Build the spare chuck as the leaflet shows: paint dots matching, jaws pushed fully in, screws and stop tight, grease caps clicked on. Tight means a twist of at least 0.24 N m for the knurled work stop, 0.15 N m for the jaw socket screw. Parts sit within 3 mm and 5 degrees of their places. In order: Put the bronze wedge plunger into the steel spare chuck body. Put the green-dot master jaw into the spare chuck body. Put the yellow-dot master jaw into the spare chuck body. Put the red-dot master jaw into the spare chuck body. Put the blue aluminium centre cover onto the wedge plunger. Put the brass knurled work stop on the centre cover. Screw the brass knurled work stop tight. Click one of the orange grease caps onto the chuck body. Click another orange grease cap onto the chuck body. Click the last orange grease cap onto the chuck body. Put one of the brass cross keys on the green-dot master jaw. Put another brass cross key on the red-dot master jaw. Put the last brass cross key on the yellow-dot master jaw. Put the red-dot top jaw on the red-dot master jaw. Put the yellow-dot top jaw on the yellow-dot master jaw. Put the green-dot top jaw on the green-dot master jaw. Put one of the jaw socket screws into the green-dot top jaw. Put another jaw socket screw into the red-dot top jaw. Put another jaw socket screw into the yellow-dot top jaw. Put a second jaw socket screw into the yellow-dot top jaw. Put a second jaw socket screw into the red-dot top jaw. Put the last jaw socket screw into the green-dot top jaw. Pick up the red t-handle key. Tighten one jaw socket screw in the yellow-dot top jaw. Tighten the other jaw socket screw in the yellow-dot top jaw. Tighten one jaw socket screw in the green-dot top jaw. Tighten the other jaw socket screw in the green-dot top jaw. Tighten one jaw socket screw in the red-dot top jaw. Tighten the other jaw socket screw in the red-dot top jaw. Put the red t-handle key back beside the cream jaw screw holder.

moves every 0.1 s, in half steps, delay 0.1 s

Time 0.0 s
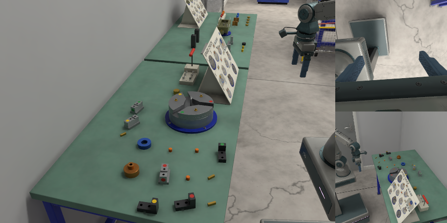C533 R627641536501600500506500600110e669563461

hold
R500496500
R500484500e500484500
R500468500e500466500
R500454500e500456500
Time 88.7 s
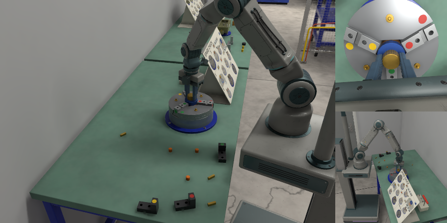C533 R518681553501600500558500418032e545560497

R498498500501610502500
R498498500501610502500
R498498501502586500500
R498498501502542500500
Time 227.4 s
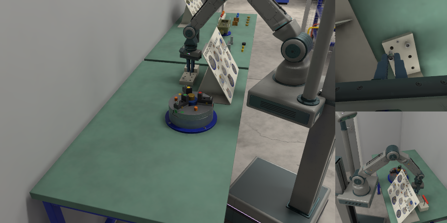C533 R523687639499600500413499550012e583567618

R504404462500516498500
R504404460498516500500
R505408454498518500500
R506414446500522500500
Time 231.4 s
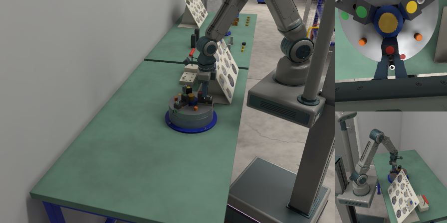C533 R534676548500600500527500596012e589552571

R500514500
R500508500
R500502502502500500514
hold
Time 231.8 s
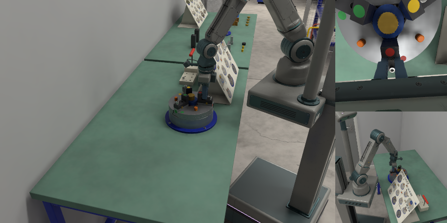C533 R534678548500600501527499596025e588553570

R500502500
hold
R500498500
R500488500
R500472500
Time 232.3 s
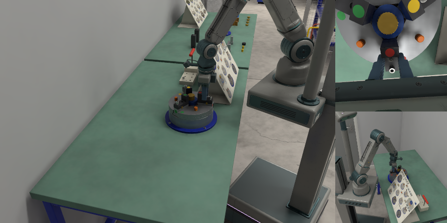C533 R534679548500600501527499596026e588553570

R501448502
R501430504500500500503
R497422520
R493420537498502500500
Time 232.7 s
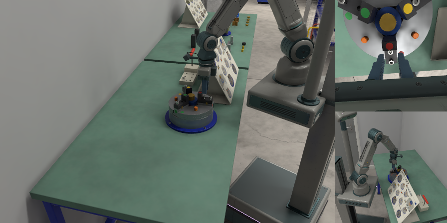C533 R534666549499600501527499596029e597548573

R487424559498504500500
R485428575500504498500
R484432580500506498500
R484432580500506500500
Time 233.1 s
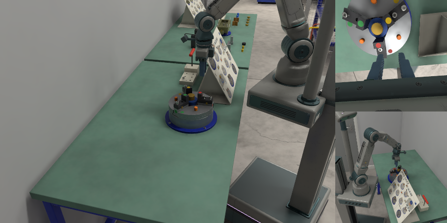C533 R531651561500600500529500596029e603545577

R484430580500504500500
R484436580502504500500
R482464586502506500500
R481498592500506500500
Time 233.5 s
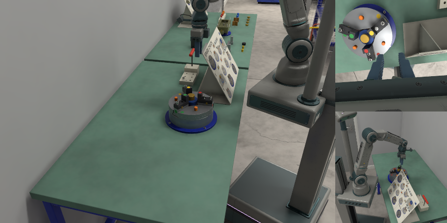C533 R527636580499600501533500594029e608543582

R481530592500506500500
R483550591500506500500
R484558587500506500500
R482560586500506500500
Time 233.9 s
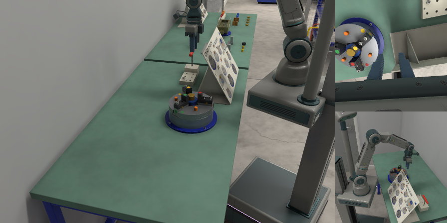C533 R523641598500600500537500593029e603545587

R482560588500506500500
R482560586502506500500
R484560587502506500500e454534536
R483560584e453538538
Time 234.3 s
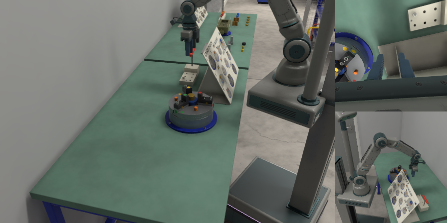C533 R519654617500600500541500591029e592552595

R484568579500504502500
R486578571500506502500
R489586559
R490592547502502500500
